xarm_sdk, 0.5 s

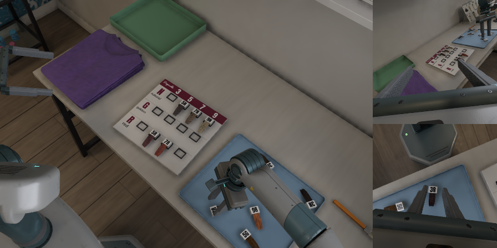R 450 -174 59, -20 14 -97, 55 83 0, 42. L 371 457 258, 74 -58 -34, -65 -75 -14, 128. Base. Camera 100 -334 1103, 42 34 -84, 66 -75 2
right.set_servo_cartesian([449.5, -174.4, 59.3, 179.7, -13.8, 146.6])
right.set_gripper_position(278)
left.set_servo_cartesian([371.0, 457.4, 258.2, -157.8, -68.5, -61.6])
left.set_gripper_position(850)
base.move(0.0, 0.0, 0.0)

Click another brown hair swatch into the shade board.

right.set_servo_cartesian([446.0, -179.0, 53.8, 180.0, -14.0, 148.7])
left.set_servo_cartesian([371.2, 457.4, 257.8, -157.7, -68.5, -61.7])
